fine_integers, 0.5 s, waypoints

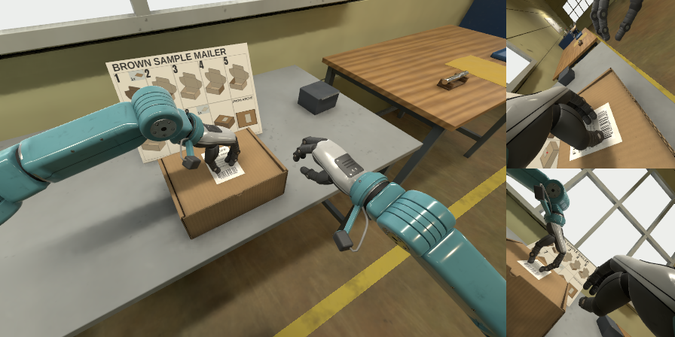R 477 -106 997, 60 34 -72, 63 35 69, 14, tips 15 32 124, 21 62 125, 4 62 125. L 528 74 939, 3 1 -100, -69 73 -1, 24, tips 15 -28 124, 21 -66 125, 4 -67 125. Base. Head 0 48. Camera 153 0 1342, 67 0 -74, 0 -100 0
47736,-10626,99731,13157,22522,9050,1439,1454,3223,12402,2143,6151,12515,390,6172,12496,52782,7409,93910,-11505,28892,37,2395,1532,-2751,12416,2116,-6629,12521,406,-6663,12517,0,0,0,9,8399

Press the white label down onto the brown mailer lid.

47791,-10594,99727,13161,22525,9043,1478,1494,3231,12413,2141,6157,12514,394,6103,12502,52859,7429,93683,-11468,28859,35,2375,1536,-2754,12420,2117,-6566,12532,405,-6644,12515,34,-32,3,10,8396
